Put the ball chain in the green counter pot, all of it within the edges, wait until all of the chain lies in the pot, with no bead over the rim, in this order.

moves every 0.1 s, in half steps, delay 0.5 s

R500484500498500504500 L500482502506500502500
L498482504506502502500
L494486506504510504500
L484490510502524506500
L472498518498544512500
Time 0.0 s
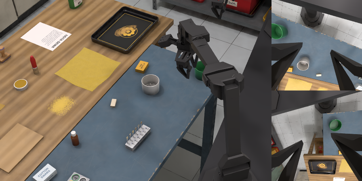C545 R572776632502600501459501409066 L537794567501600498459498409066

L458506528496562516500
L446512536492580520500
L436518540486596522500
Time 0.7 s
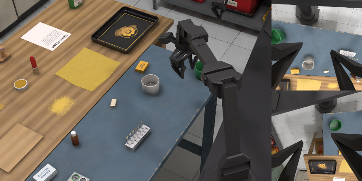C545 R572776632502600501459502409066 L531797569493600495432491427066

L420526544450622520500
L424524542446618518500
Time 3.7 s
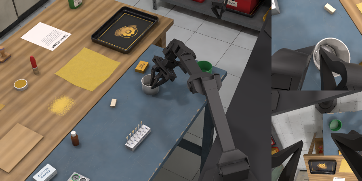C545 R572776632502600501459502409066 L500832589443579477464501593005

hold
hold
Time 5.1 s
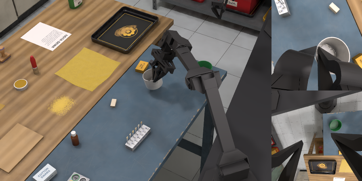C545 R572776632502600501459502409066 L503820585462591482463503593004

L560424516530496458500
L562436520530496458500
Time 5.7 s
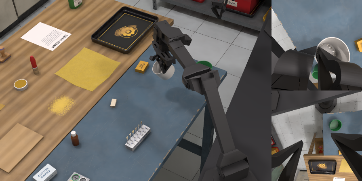C545 R572776632502600501459502409066 L515806584501600497460504592004

L568480538528494458500
L574484542528494458500
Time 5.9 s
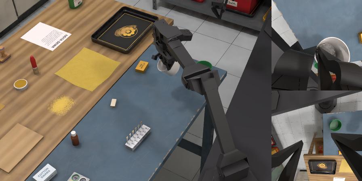C545 R572776632502600501459502409066 L519805585510599501460503592004

L582480546528496456500
L590476552528496458500
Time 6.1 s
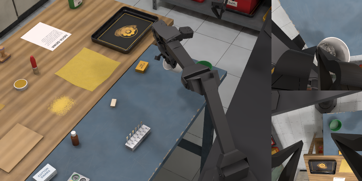C545 R572776632502600501459502409066 L526805588525597507460504592004

L596476554526498460500
L594484550524500464500
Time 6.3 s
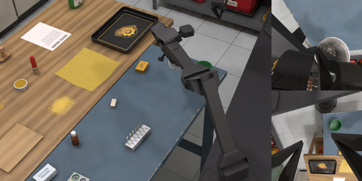C545 R572776632502600501459502409066 L530806590533594512459503591004

L576490540518500474500
L550490526512500482500
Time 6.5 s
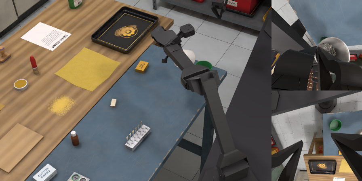C545 R572776632502600501459502409066 L536807593544588517458503591004

L526486516
hold
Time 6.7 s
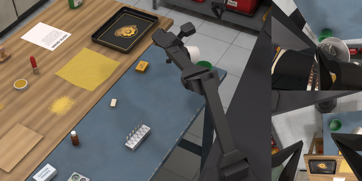C545 R572776632502600501459502409066 L543806598555580525456502590004

hold
L506482504
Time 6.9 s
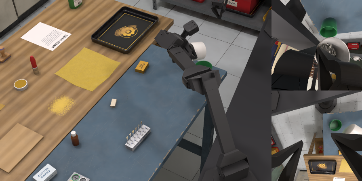C545 R572776632502600501459502409066 L550807601562573529457501590004

hold
hold
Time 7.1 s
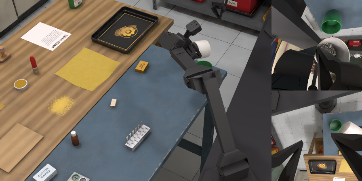C545 R572776632502600501459502409066 L553807602564571530456502590004

hold
hold
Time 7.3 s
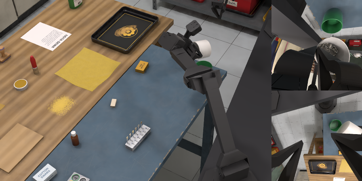C545 R572776632502600501459502409066 L553807602564571530456502590004

hold
hold
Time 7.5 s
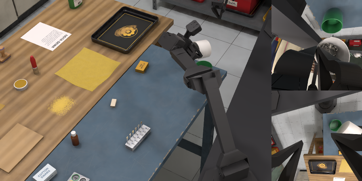C545 R572776632502600501459502409066 L553807602564570530456502590004

hold
hold
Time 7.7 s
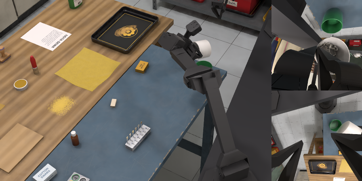C545 R572776632502600501459502409066 L553807602564570530456502590004

hold
hold
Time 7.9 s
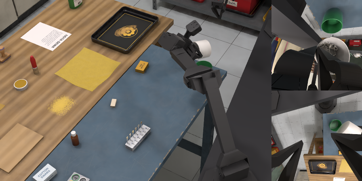C545 R572776632502600501459502409066 L553807602564570530456502590004

hold
hold
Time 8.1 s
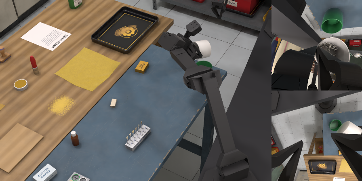C545 R572776632502600501459502409066 L553807602564570530456502590004

hold
hold
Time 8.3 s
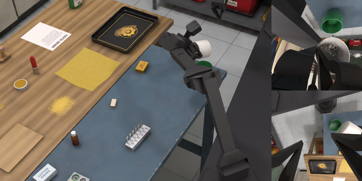C545 R572776632502600501459502409066 L553807602564570530456502590004

hold
hold
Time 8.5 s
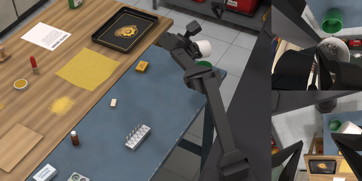C545 R572776632502600501459502409066 L553807602564570530456502590004

L512480508508500496500
L524480512510500490500
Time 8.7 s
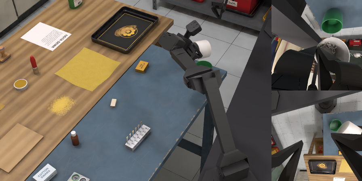C545 R572776632502600501459502409066 L553807602564570530456502590004

L542488520514500480500
L558496524518502470500
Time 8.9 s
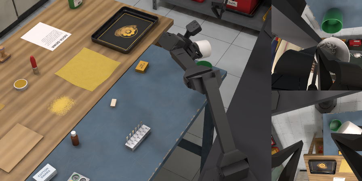C545 R572776632502600501459502409066 L553807602564570530456502590004

L566512526522502464500
L562522524524500458500
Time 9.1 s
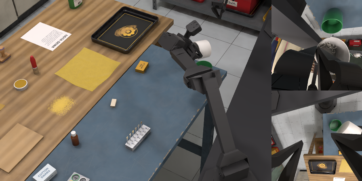C545 R572776632502600501459502409066 L553807602564570530456502590004

L544528518524500456500
L522530510522498456500
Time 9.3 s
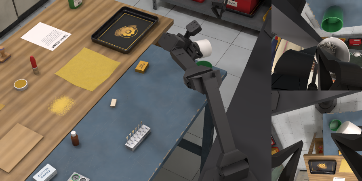C545 R572776632502600501459502409066 L555807603567567532456501590004

L502526506522498456500
L488518502522496458500
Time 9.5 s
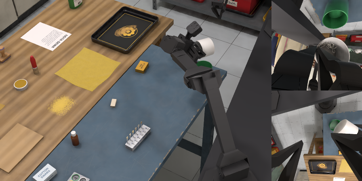C545 R572776632502600501459502409066 L559809605573559534457501590004

L478506502522496458500
L478492502520496462500
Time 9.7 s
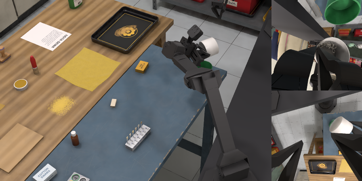C545 R572776632502600501459502409066 L563812606578551537457500590004

L480482504520498464500
L482472506520498466500
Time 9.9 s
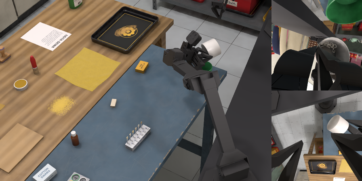C545 R572776632502600501459502409066 L566815607583540538458501591004

L484470508522498468500
L484470506522498470500
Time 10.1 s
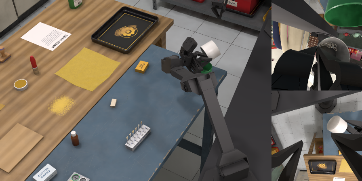C545 R572776632502600501459502409066 L565819607587528541458501591004

L484472506520498476500
L486474506516498484500
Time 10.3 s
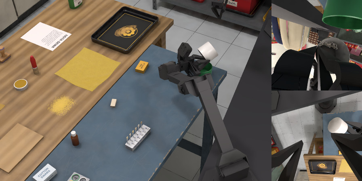C545 R572776632502600501459502409066 L563820606589515542457502590004

hold
L488472506510498496500
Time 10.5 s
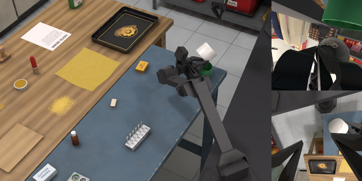C545 R572776632502600501459502409066 L563820606590505543457503590004

L490472508510498498500
hold
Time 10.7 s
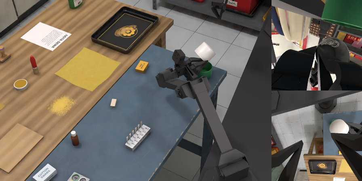C545 R572776632502600501459502409066 L562820606590499543457503590004

hold
hold
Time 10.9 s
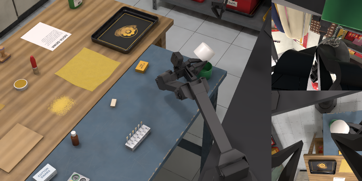C545 R572776632502600501459502409066 L562820606590493543457503590004

hold
hold
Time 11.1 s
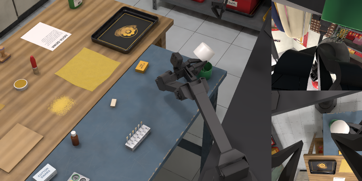C545 R572776632502600501459502409066 L562820606590493543457503590004

hold
hold
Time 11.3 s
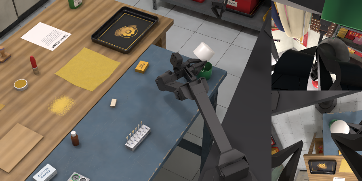C545 R572776632502600501459502409066 L562820606590492543457503590004

hold
hold
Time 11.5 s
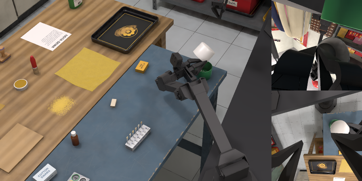C545 R572776632502600501459502409066 L562820606590492543457503590004

L494466506506498506500
L498458506502498514500
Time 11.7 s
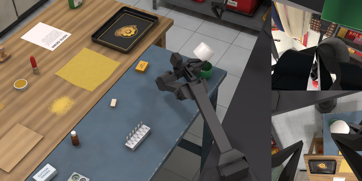C545 R572776632502600501459502409066 L562820606590492543457503590004

L506454506496498526500
L514446508492500536500
L518444512488500544500
L520446512486502548500
L518436514486502550500
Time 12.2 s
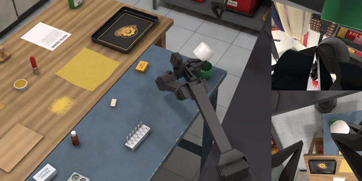C545 R572776632502600501459502409066 L562820606590492543457503590004

L512424514486502550500
L502414514488502550500
